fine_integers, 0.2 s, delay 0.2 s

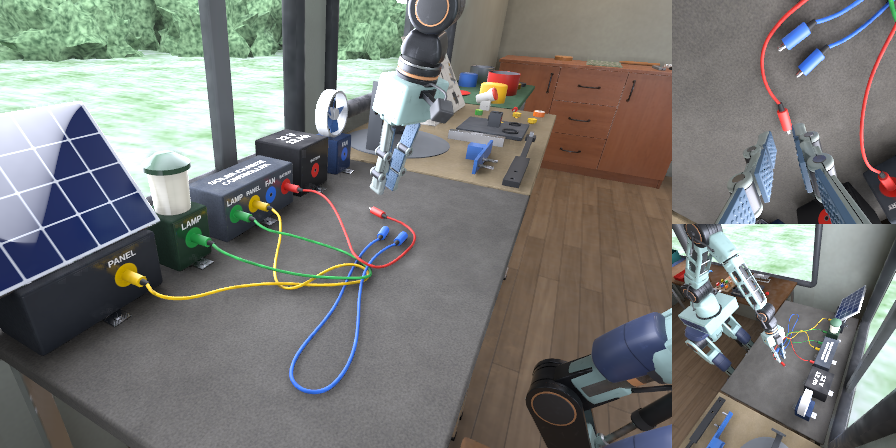R 510 -41 75, 21 -10 -97, 39 92 -1, 21. Base. Camera 261 608 338, 42 -79 -46, -87 -48 3
51014,-4123,7486,5732,28535,-771,2148,0,0,0

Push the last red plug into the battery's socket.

51382,-3922,3587,5709,28537,-779,2145,18,0,0
